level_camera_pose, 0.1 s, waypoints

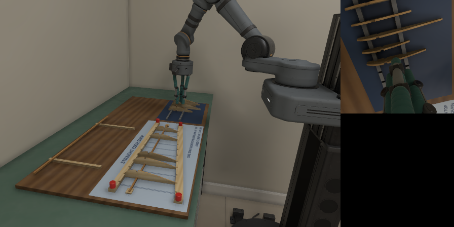R 65 354 1176, 0 100 -1, 95 0 31, 19. Base. Camera 1224, 1 34 94, 100 -4 0
R516588544500600499595500531019 B500500500

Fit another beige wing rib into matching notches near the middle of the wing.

R516590545499600500595501532019
